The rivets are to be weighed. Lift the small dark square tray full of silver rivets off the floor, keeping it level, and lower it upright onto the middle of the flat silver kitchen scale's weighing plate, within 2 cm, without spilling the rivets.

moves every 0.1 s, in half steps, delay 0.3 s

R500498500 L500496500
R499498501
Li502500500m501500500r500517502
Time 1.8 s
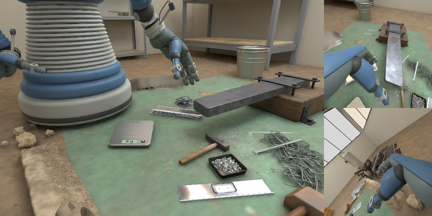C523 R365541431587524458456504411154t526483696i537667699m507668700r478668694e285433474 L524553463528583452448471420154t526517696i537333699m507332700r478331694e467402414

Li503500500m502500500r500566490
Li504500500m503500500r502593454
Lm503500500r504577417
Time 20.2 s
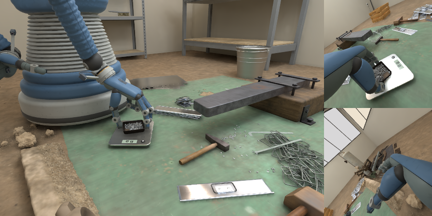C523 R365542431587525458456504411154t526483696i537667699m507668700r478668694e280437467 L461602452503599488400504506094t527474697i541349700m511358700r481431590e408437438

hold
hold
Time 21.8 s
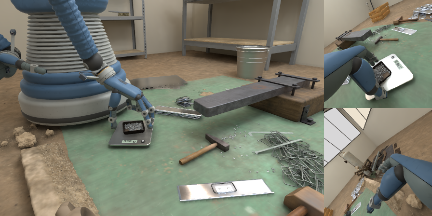C523 R365542431587525458456504411154t526483696i537667699m507668700r478668694e280437467 L461602451503599489400504506146t527510697i541335699m512342700r482435601e408437438

Li501501499r500500501
Li500504499
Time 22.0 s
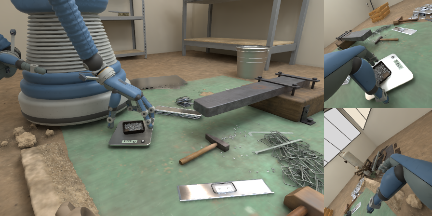C523 R365542431587525458456504411154t526483696i537667699m507668700r478668694e280437467 L461602451503599489400504506149t527514697i541335699m512343700r482435604e408437438

Li500504500
hold
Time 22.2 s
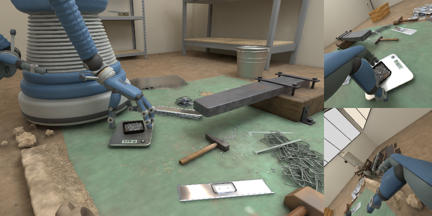C523 R365542431587525458456504411154t526483696i537667699m507668700r478668694e280437467 L461602451503599489400504506140t527508698i541340700m512344700r482436606e408437438

L500492500
L503478500
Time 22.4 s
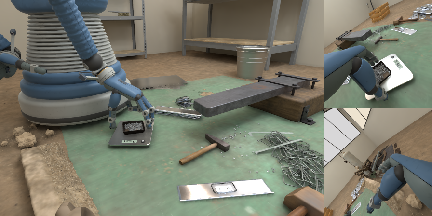C523 R365542431587525458456504411154t526483696i537667699m507668700r478668694e280437467 L461602451503599489400504506137t527506698i542343699m512344700r482436606e408437438

L503458497
L508432491494500500500e490454461
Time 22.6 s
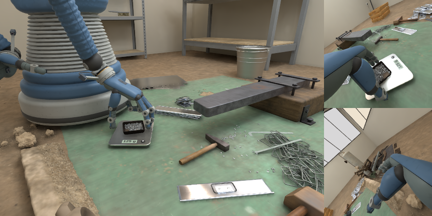C523 R365542431587525458456504411154t526483696i537667699m507668700r478668694e280437467 L461602451503599489400504506137t527506698i542344699m512344700r482436606e408437438

L511410483489498500500e501442446
L514392470477496501500e501436443
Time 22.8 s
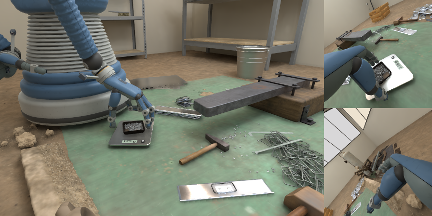C523 R365542431587525458456504411154t526483696i537667699m507668700r478668694e280437467 L461601451503599489400504506137t527506698i542344699m512344700r482436606e408437438

L517388458470494503500e497438451
L519394447466492501500
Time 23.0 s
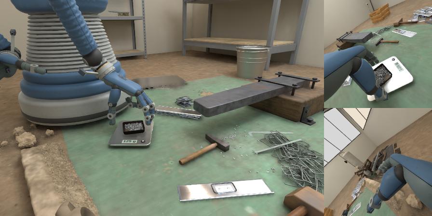C523 R365542431587524458456504411154t526483696i537667699m507668700r478668694e280437467 L462594450503599486400504506137t527506698i542344699m512344700r482436606e407431433

L519410444466492501500
L518430448473494500500
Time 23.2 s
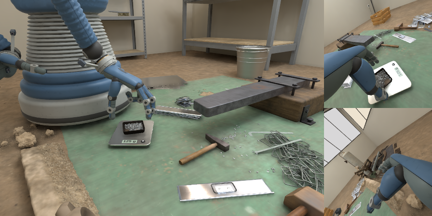C523 R365542431587524458456504411154t526483696i537667699m507668700r478668694e280437467 L463587448503598482400504505137t527506698i542344699m512344700r482436606e407429431

L514452461480496501500
L509470476487498499500
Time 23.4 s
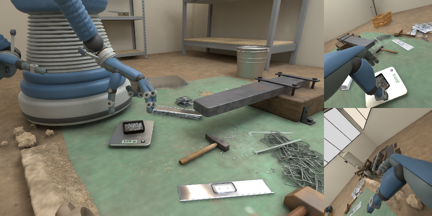C523 R365542431587524458456504411154t526483696i537667699m507668700r478668694e280437467 L465577442503596471400503502137t527506698i542344699m512344700r482436606e406422426

hold
hold
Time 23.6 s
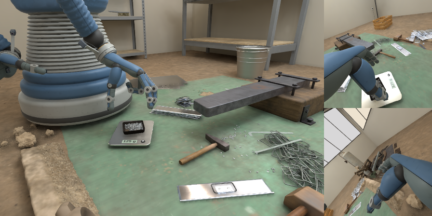C523 R365542431587524458456504411154t526483696i537667699m507668700r478668694e280437467 L466573439503594466400503501137t527506698i542344699m512344700r482436606e406421425

hold
L500498500
